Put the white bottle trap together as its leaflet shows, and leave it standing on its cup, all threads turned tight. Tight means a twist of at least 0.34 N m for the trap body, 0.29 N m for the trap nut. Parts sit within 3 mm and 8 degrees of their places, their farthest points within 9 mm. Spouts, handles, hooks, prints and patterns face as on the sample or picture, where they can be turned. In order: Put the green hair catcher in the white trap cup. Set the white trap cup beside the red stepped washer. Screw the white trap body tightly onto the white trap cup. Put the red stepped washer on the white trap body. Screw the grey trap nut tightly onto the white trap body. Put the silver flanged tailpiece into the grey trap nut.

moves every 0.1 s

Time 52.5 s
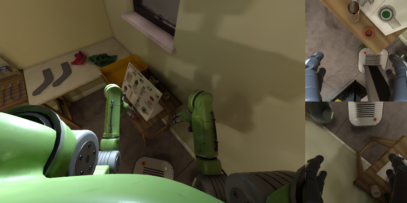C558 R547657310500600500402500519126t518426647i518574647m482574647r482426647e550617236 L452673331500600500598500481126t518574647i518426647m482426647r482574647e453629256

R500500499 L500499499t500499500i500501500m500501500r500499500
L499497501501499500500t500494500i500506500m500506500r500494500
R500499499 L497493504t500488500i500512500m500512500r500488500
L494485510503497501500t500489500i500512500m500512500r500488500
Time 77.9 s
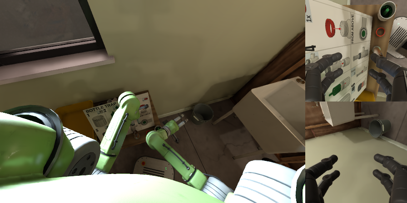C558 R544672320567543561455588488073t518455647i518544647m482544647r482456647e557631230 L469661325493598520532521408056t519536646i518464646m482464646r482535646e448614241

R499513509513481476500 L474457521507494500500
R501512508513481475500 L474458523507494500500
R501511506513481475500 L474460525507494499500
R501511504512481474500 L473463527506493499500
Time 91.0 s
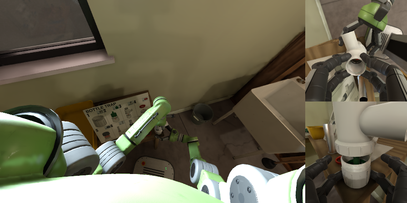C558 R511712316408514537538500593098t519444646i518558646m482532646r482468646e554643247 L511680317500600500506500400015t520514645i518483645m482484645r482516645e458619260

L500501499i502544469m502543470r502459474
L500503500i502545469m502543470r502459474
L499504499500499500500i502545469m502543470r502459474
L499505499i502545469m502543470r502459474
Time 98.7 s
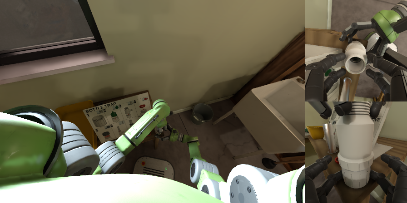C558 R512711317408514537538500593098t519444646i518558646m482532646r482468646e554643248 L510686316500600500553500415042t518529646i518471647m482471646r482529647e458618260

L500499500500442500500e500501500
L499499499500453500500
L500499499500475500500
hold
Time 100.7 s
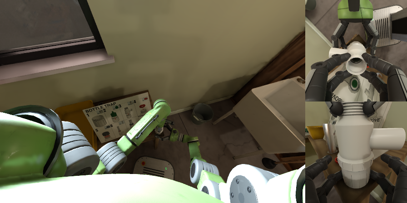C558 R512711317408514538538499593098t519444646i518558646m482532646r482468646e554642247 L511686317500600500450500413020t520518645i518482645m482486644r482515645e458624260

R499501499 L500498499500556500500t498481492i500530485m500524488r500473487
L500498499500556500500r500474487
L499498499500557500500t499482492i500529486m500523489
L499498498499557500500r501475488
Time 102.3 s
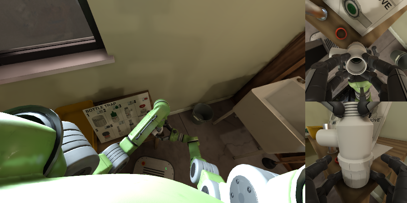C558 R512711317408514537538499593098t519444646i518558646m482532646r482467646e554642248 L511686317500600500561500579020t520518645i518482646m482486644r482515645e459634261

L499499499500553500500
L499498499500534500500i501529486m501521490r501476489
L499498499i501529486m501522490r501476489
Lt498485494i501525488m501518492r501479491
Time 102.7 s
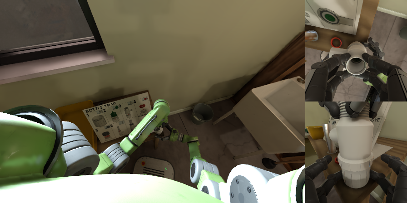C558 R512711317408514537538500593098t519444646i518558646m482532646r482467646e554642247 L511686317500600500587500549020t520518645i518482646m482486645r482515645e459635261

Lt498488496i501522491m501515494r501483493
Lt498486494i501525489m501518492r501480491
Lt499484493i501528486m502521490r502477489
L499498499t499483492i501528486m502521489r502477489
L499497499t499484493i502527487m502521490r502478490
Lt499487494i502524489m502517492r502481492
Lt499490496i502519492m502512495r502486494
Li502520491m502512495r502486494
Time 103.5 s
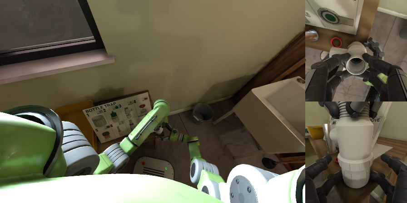C558 R512711317408514537538499593098t519444646i518558646m482532646r482467646e554642247 L511686317500600500587500549021t519519645i518482646m482485645r482516645e459635261

Lt499486495i502524489m502517493r502481492
Lt499493497i501513495m501509496r501490496
Lt500500499i500500501m500501500r500499500
L500497499t500501500i500499500m500499500r500501500
L500497499500499500500t500501500i500498500m500499500r500501500
L500497499t500501500i500498499m500498499r500501499
L500497499500498500500t500502499i500498499m500498499r500502499
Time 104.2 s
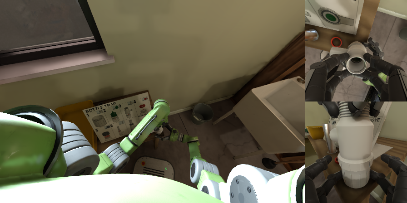C558 R512711317408514537538499593098t519444646i518558646m482532646r482468646e554642248 L511685317500600500587500550028t519522646i518478647m482482646r482519646e459635261

Re500499501 L499497499500486501500t499508500i500493499m500490500r500509500e501504501
L499498499500465500500t499509501i500492500m500488501r500511501
L499500499500450500500t499506501i500494500m500490501r500511501
L499500499500444500500t500501501i500498501m500496501r500504501
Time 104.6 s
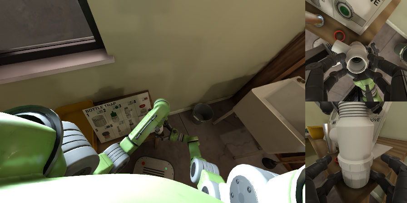C558 R512711317408514537538500593098t519444646i518558646m482532646r482468646e554642248 L511684317500600500558500582043t518530646i518471646m482472646r482529646e459635261

L499500499500443500500
L500500499500443500500
L500500499500443500500r500499500
L500500499500444500500
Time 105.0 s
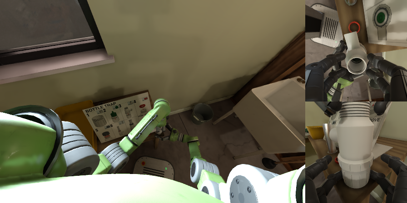C558 R512711317408514537538500593098t519444646i518558646m482532646r482468646e554642248 L511684317500600500479500598042t519529647i518471647m482471647r482530646e459632261

L499500499500444500500
Re500499500 L499499499501443500500e499497499
L500499499501443500500
L500499499500443500500
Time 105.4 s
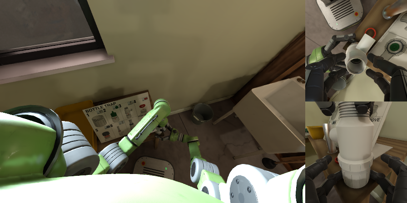C558 R512711317408514537538500593098t519444646i518558646m482532646r482468646e554642248 L511685317500600500420499560042t519529647i518471647m482471647r482530646e458630261

L499500499500443500500
L499500499500443500500
L500500499500444499500
L500499499501444499500
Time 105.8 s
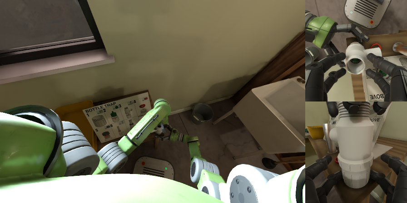C558 R512711317408514537538500593098t519444646i518558646m482532646r482468646e554642248 L511685317500600500404500472042t519529647i518471647m482471647r482530646e458626261

L500499499501443500500
L499500499500443500500e500494500
L500500499500443499500
L499499499500444500500
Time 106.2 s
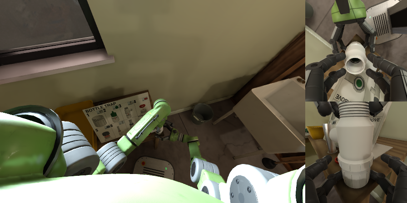C558 R512711317408514537538500593098t519444646i518558646m482532646r482468646e554642248 L511685317500600500455500411042t519529647i518471647m482471647r482530646e458623260

L499499499500444500500
L500500500501443500500
L500500499501443500500e500495500
L500499499500443500500
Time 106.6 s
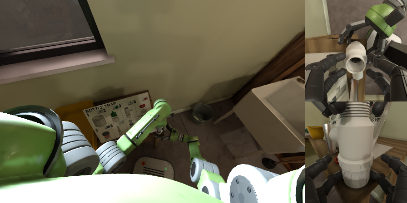C558 R512711317408514537538500593098t519444646i518558646m482532646r482468646e554642248 L511685317499600500525500403042t519529647i518471647m482471647r482530646e458620261

L499499499500443499500
L499500499501444500500
L499500499501456500500
L500499499500477500500
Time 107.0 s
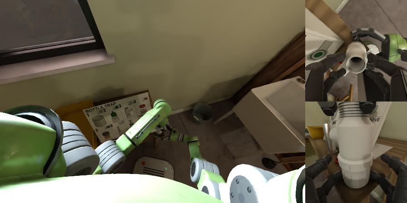C558 R512711317408514537538500593098t519444646i518558646m482532646r482468646e554642248 L511685317499600500590501456042t519529647i518471647m482471647r482530646e458617261

hold
hold
hold
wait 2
L500501500
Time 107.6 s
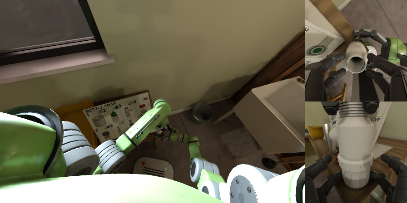C558 R512711317408514537538500593098t519444646i518558646m482532646r482468646e554642248 L511685317499600500592500461042t519529647i518471647m482471647r482530646e458617261

hold
L500500499
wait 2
Lt500497500i500503500m500503500r500497500
L499500500501501499500t500491500i500509500m500508500r500492500
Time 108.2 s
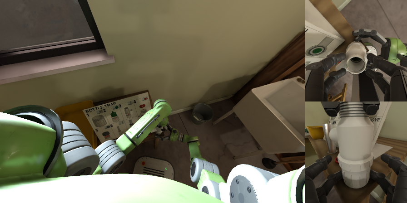C558 R512711317408514537538500593098t519444646i518558646m482532646r482468646e554642248 L511685317499600500592501461041t519529647i518472647m482471647r482529646e458617261

Lt500497500i500502500m500502500r500498500
L499500499500501500500t500490497i500515495m500515496r500486496
L500499499500504500500t500497500i500503500m500502500r500498500
L500499499500511500500t500496501i500504501m500504501r500497501
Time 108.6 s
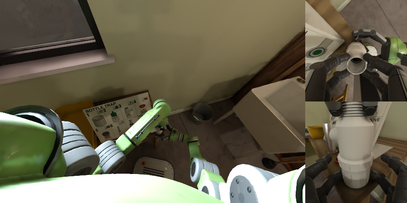C558 R512711317408514537538500593098t519444646i518558646m482532646r482468646e554642248 L511685317500600500591500458025t519521646i518480646m482481645r482520645e458617261

L500499499500528500500t500495499i500508498m500506499r500494499
L500500499500545500500t500482492i500528487m500527488r500474489
L500500499500554500500t499476488i500536480m500535481r500466482
Re500499501 L500499500500556500500t499483492i500526487m500524488r500476489e500511500
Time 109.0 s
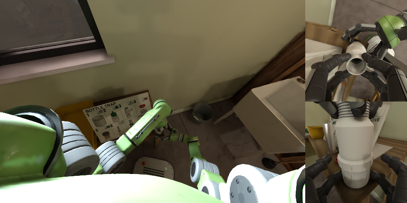C558 R512711317408514537538500593098t519444646i518558646m482532646r482467646e554642248 L511686317500600500546500411018t520517645i518483645m482485645r482517645e458619260

L500498499500557500500i500525488
L499498499500557500500t499483492i500526487m500523488r500476489
L500498499500557500500m500524488
L500498499500556500500t499484493i500526488m500523489
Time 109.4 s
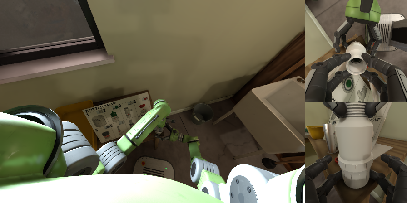C558 R512711317408514538538499593098t519444646i518558646m482532646r482467646e554642248 L511686317500600500476500403019t520517645i518483645m482485645r482517645e458623260

L500498499501556500500i500525488r500477490
L499498499500556500500m500522489r500478490
L499498499500557500500
L500498499500557500500t498485494i500524489m500521490r500479491
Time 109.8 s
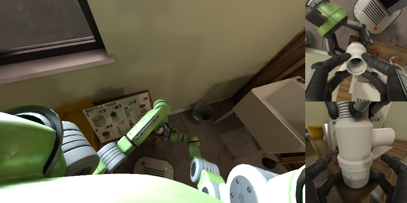C558 R512711317408514538538499593098t519444646i518558646m482532646r482467646e554642248 L511686317500600500413500451019t520517645i518483645m482485645r482517645e458625260

L500498499500557500500
L500498499500556500500
L499498499500556500500t499485493
L499498499500556500500
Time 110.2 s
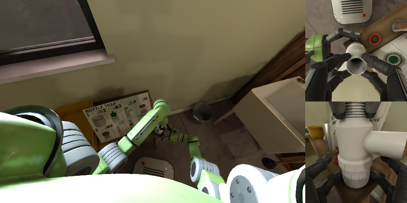C558 R512711317408514538538499593098t519444646i518558646m482532646r482467646e554642248 L511686317500600500408500539019t519518645i518483645m482485645r482517645e458628260

L500498499500557500500t499486493i501523489m501520490r501480491
L500498499501557500500
L500498498501556500500t499485493i501525488m501521490r501479491
L499498499500556500500t499482492i501528486m501524488r501476489
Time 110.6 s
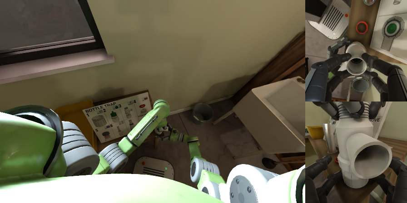C558 R512711317408514538538499593098t519444646i518558646m482532646r482467646e554642248 L511686317501600501456500590019t520518645i518483645m482485645r482517645e458631260

L499498499500557501500t499480491i501530484m501527486r501473487
L499498499500557501500i501530484m501527486r501473487
L500498499500556500500t498481491i501530484m501526486r501473487
L500498499500556500500i501529485m501526486r501474488
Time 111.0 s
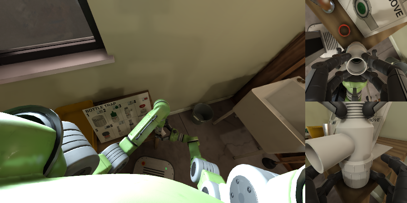C558 R512711317408514538538500593098t519444646i518558646m482532646r482468646e554642248 L511686317501600500544500590018t520517645i518483645m482485645r482517645e458633261

L499498499501557500500t498482492i501528486m501525487r501475489
L499498499501553500500i501528485m501525487r501475489
L499498499500534500500
Lt498485493i501525488m501521489r501479491
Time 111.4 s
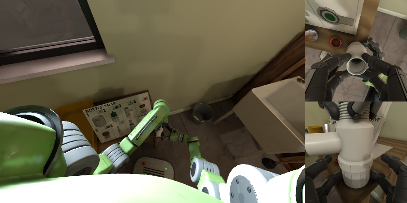C558 R512711317408514538538500593098t519444646i518558646m482532646r482468646e554642248 L511686317501600500588500548018t520517645i518483645m482485645r482517645e459635261

Lt498489496i501519492m501516493r501485495
Lt498488495i501521491m501517492r501483494
Lt499484493i501525488m501522489r501478491
Lt499482491i501527486m501524487r501475488
L500497499t499481491i501528485m501526486r501474488
Li501528485m501525486r501474488
Lt499484493i501525488m501522489r501478491
Lt498488495i501520491m501517492r501483494
Li501520491m501517492r502483494
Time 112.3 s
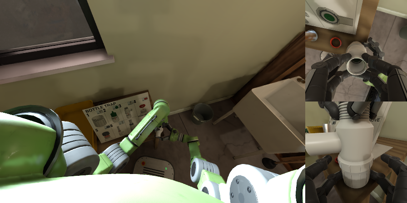C558 R512711317408514537538500593098t519444646i518558646m482532646r482467646e554642248 L511686317501600500587500549019t519518645i518483645m482485645r482517645e459635261

Li501521491m502518492r502483493
L499497500t500493498i501511496m501509497r501491497
Lt500499500i500500501m500501500r500499500
Lt500500499i500499500m500499500r500501500
L500496499501499501500t500501499i500499499m500499499
